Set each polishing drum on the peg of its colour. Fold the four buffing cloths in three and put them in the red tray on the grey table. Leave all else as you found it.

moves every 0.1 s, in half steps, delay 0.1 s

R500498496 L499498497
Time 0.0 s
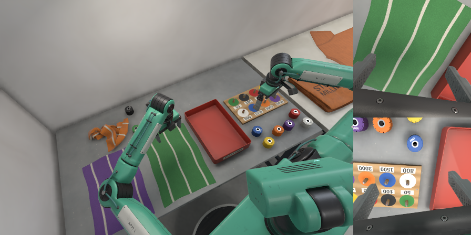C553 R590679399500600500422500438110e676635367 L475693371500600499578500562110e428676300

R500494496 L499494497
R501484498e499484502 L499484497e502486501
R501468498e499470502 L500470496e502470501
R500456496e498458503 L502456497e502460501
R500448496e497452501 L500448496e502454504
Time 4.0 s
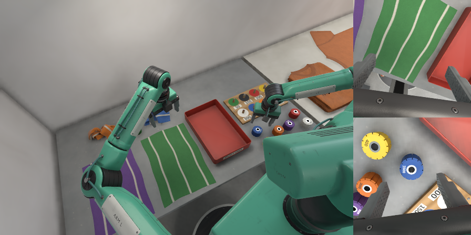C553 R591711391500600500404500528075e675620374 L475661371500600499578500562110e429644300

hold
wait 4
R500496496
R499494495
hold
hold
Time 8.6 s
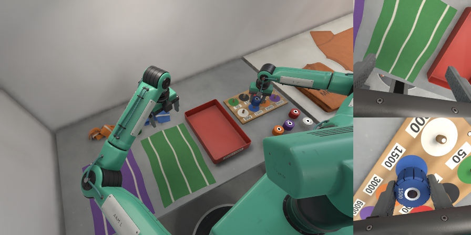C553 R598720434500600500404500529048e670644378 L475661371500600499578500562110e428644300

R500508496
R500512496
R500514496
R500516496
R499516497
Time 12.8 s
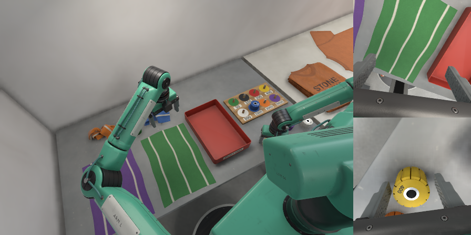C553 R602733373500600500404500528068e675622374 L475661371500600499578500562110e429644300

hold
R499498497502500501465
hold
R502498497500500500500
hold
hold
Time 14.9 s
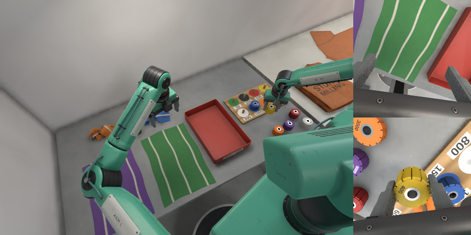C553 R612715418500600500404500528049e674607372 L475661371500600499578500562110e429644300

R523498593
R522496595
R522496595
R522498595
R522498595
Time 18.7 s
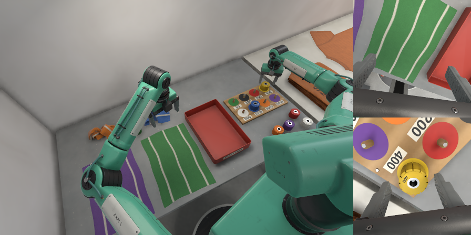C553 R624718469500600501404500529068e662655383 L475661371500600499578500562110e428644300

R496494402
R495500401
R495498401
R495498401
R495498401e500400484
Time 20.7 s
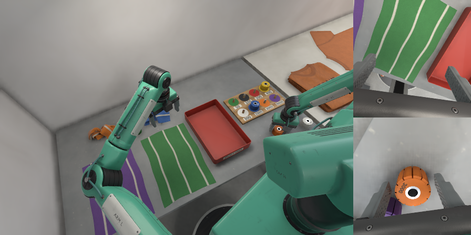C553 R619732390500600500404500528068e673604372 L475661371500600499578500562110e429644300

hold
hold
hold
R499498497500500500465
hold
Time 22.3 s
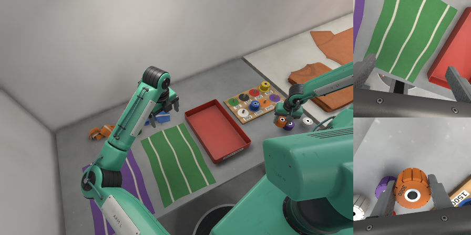C553 R619716396500600500404500528049e670589367 L475661370500600499578500562110e429644300

R496496591
R494498590
R495496588
R495496588
R494498590
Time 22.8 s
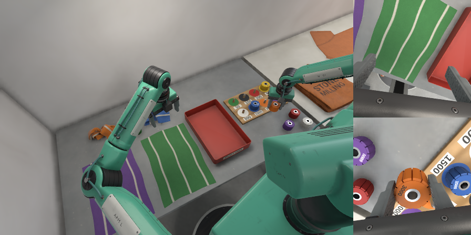C553 R617715421500600500404500528049e673602372 L475661371500600499578500562110e429644300

R494500590
R496504584
R497516555
R497524524
R497514505
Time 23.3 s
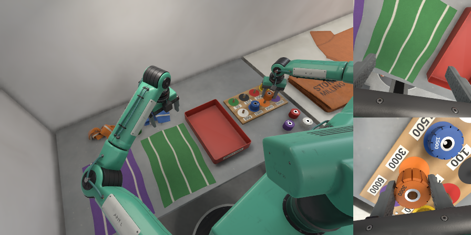C553 R616718441499600499404500529049e674628376 L475661371500600499578500562110e429644300

R499502497
hold
hold
R499502497
R498506496
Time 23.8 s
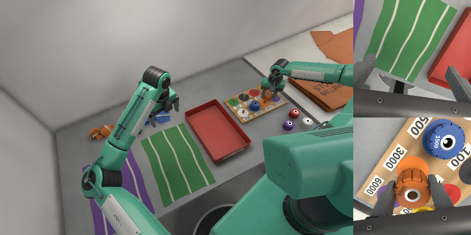C553 R616720442500600500404500528049e674632376 L475661371500600499578500562110e429644300

R498512496
R498514496
R499516497
R501516498
R499516497
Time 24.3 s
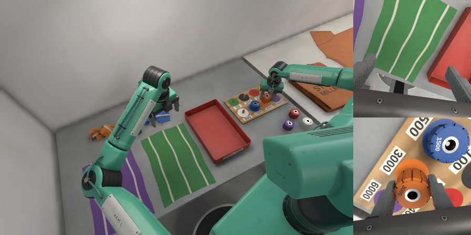C553 R616724442500600500404500528049e673637376 L475661371500600499578500562110e429644300

R499516497
R499516497
R499514497
R499508497
hold
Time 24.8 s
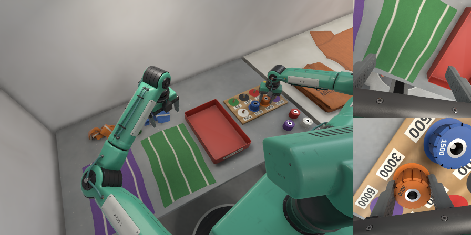C553 R616729442500600500404500528049e673641376 L475661371500600499578500562110e429644300

hold
R499498497500500500519
hold
hold
R502498497
hold
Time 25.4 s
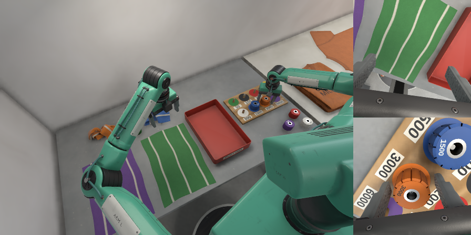C553 R615730442500600500404500528068e673642376 L475661371500600499578500562110e429644300

hold
hold
R502458497
R505424491
R514430466
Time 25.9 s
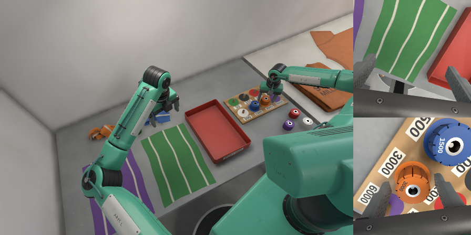C553 R616724442500600500404500528068e673639376 L475661371500600499578500562110e429644300

R526458438
R535478423
R539490416
R539496413
R539498413
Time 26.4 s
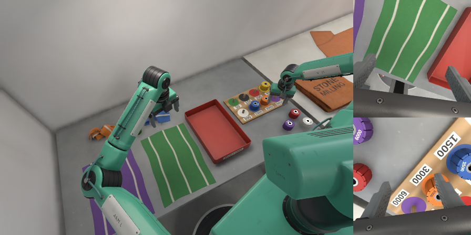C553 R624716425500600501404500528068e672603373 L475661371500600499578500562110e429644300

R537498415
R536500417
R535506419
R532516424
R522544448
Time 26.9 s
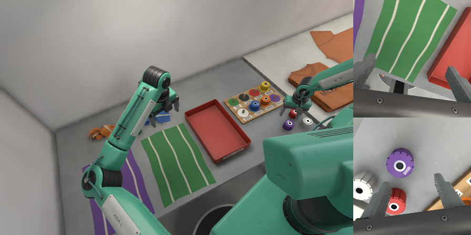C553 R634718403500600501404500528068e669586366 L475661371500600499578500562110e429644300

R510568476
R502564492
R499540497
R499520497
R499512497
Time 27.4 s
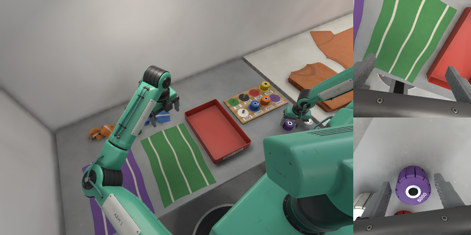C553 R636732398500600500404500528068e670594370 L475661371500600499578500562110e429644300

hold
hold
hold
R499498497
R499498497500500500465
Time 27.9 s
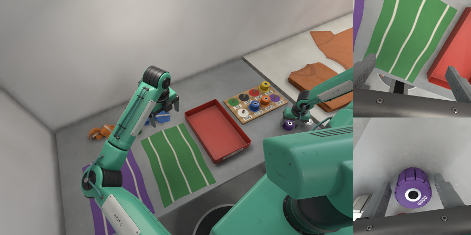C553 R636733398500600500404500528068e671596371 L475661371500600499578500562110e429644300

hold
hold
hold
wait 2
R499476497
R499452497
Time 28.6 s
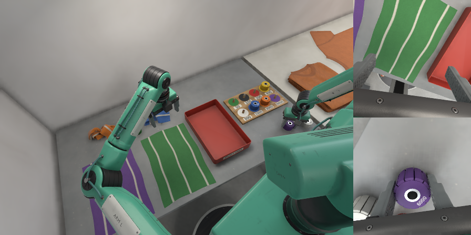C553 R636733398500600500404500528048e671596371 L475661371500600499578500562110e429644300

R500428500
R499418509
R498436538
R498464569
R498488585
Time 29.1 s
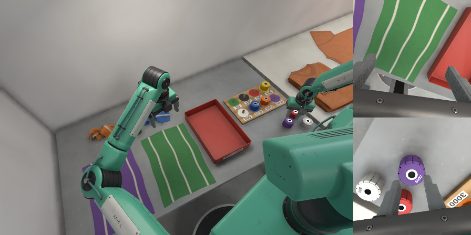C553 R636716404500600500404500528033e668583365 L475661370500600499578500562110e429644300

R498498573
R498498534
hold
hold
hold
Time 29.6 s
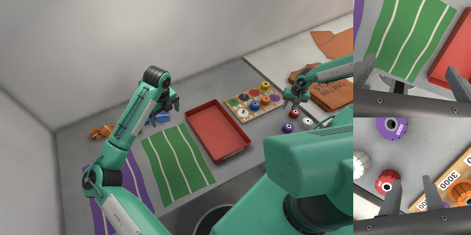C553 R635715416500600500404500528033e671590367 L475661371500600499578500562110e429644300

hold
R499498483500500500507
R497498466500500500519
R495496450
R494496440500500500512
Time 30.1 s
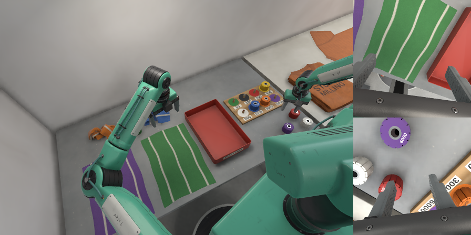C553 R635715412500600500404500528052e670588366 L475661371500600499578500562110e429644300

R493498435
R495500436500500500509 L499498497
R494510440
R495520450
R495526469
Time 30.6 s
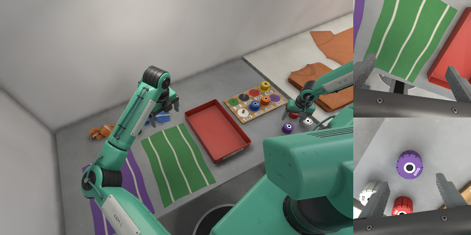C553 R633717396500600500404500528073e667581365 L475661371500600499578500562110e429644300

R498526487
R499516497
hold
hold
hold
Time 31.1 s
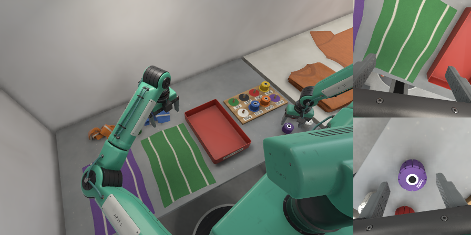C553 R633722394500600499404500528073e668585367 L475661371500600499578500562110e429644300

R501504498502500501497
R501514498502500501495
R502524501
R502530501501500498500
R501532498
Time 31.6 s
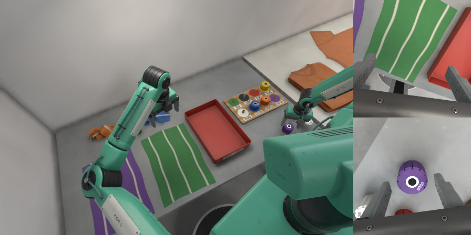C553 R634726394500600500404500528068e668588368 L475661371500600499578500562110e429644300

R499530497
R499524497
R499516497
R499506497
hold
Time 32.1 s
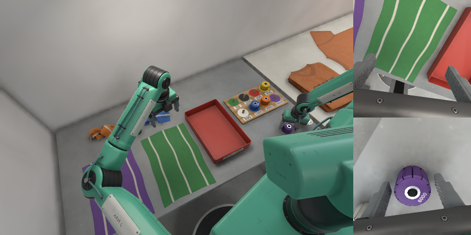C553 R634733394500600500404500528068e670595371 L475661371500600499578500562110e429644300

hold
R499498497500500500465
hold
hold
hold
hold
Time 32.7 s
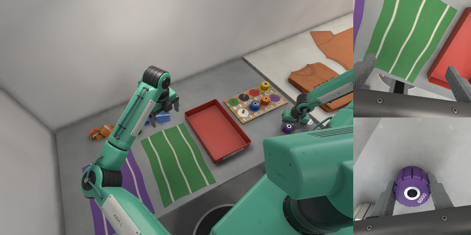C553 R634733394500600500404500528049e670596371 L475661371500600499578500562110e429644300

hold
R501478498
R501454498
R499432497
R499422502
R500434528
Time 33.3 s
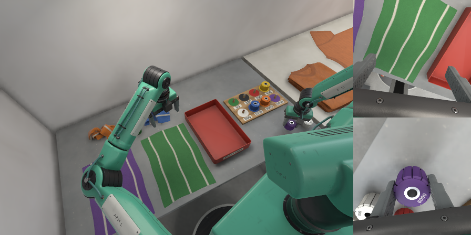C553 R634720395500600501404500528048e667583367 L475661371500600499578500562110e428644300

R500458558
R501482575
R501494583
R500498584
R501496583
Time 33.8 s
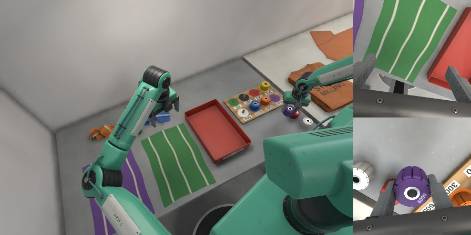C553 R634715412500600500404500528048e669586366 L475661371500600499578500562110e429644300

R501496583
R500496584
R501498583
R501498583
R500500584
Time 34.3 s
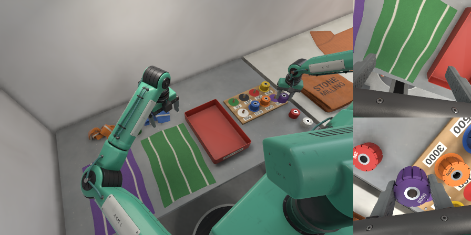C553 R634715436500600500404500528048e672601372 L475661371500600499578500562110e428644300

R500504577
R500514549
R502522520
R501516503
hold
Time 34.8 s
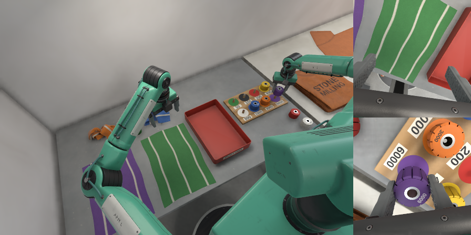C553 R634719450500600500404500528048e674623376 L475661371500600499578500562110e428644300

hold
hold
R500500500
R499506502
R498512499
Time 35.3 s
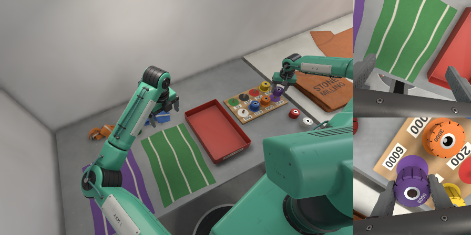C553 R634720451500600500404500528048e674625376 L475661371500600499578500562110e428644300

R499514497
R499514497
R499514497
R499516497
R499518497
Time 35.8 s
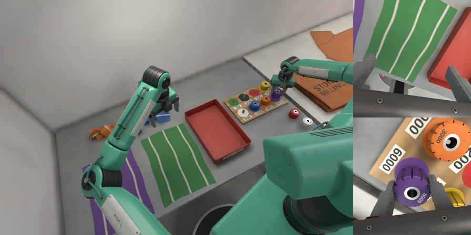C553 R634725451500600500404500528048e674631376 L475661371500600499578500562110e428644300

R501516498
R499514497
R499506497
hold
hold
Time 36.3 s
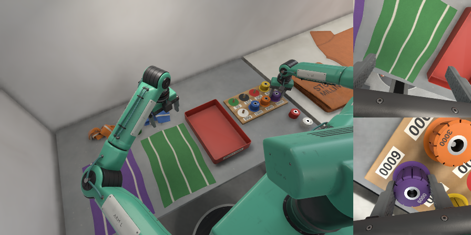C553 R634729451500600500404500528048e674636375 L475661371500600499578500562110e428644300

R499498497500500500519
hold
hold
hold
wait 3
R502460497
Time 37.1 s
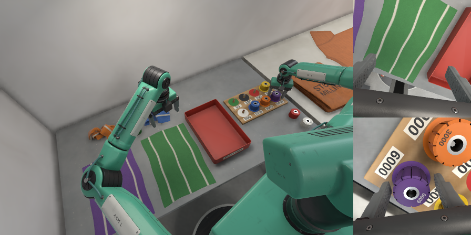C553 R633729451500600500404500528067e674636375 L475661371500600499578500562110e428644300

R506426490
R516430465
R527458439
R537480427
R541492422
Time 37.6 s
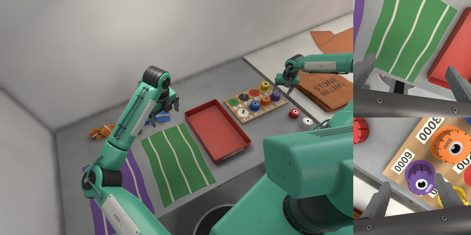C553 R637717444501600500404500528067e672611375 L475661371500600499578500562110e428644300

R542498420
R540498419
R539506421
R535518427
R522546452
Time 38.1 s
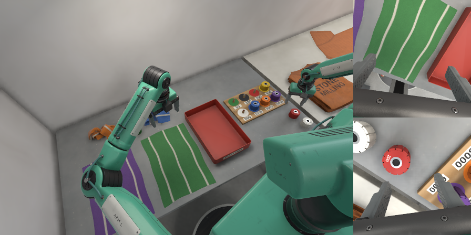C553 R648717424500600501404500528067e671591368 L475661371500600499578500562110e429644300

R509568477
R501562494
R501540498
R499520497
R499510495
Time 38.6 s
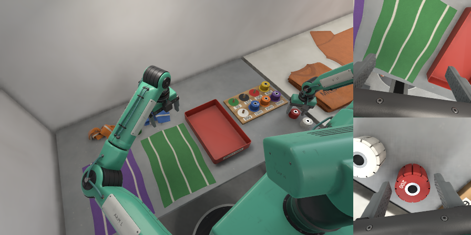C553 R651731418500600500404500528067e672599371 L475661371500600499578500562110e429644300

R499504497
hold
hold
hold
R500498496502500501465
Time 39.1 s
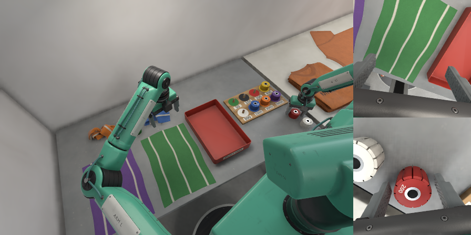C553 R651733418500600500404500528067e672600372 L475661371500600499578500562110e429644300

hold
R499496497500500500500
hold
hold
hold
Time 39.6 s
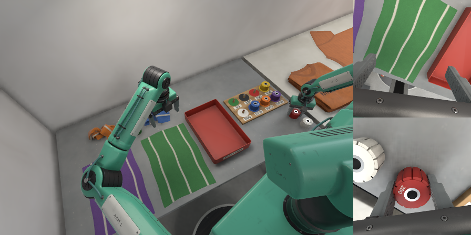C553 R651733418500600500404500528049e672600371 L475661371500600499578500562110e429644300

R499476497
R499454497
R498432499
R496422502
R479434520
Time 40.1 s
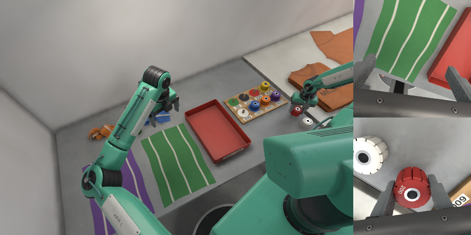C553 R651725418500600501404500528049e671593369 L475661371500600499578500562110e428644300

R462458540e492500509
R449480553
R443492559
R442496561
R441496558
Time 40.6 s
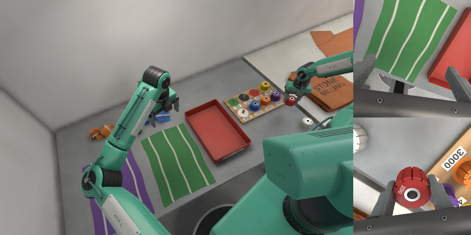C553 R640715429500600500404500528049e670594371 L475661371500600499578500562110e429644300

R441496558
R442496556
R453496546
R464496537
R472496530503500499500e519684481
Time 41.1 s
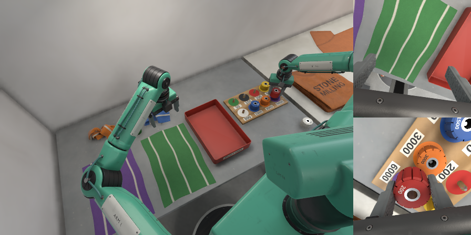C553 R625715445500600500404500528049e672616377 L475661371500600499578500562110e428644300

R473496528e492698486
R460494534e461656507
R453496539e441606527
R446496547
R442498554
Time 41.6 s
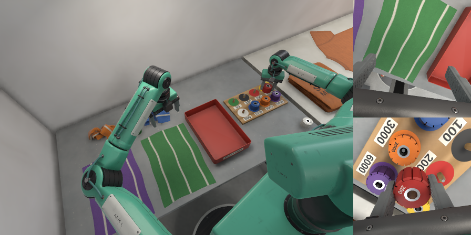C553 R616715455500600500404500529049e668656377 L475661371500600499578500562110e429644300

R448504548
R468516525
R489520507
R498510499
hold
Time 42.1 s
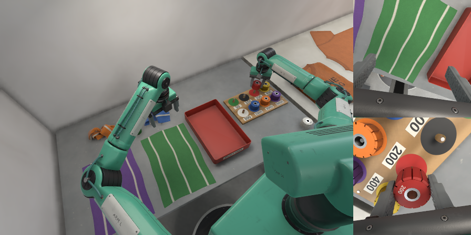C553 R606719464500600500404500529049e654667384 L475661371500600499578500562110e428644300

hold
hold
R500502496
R501506491
R501510491
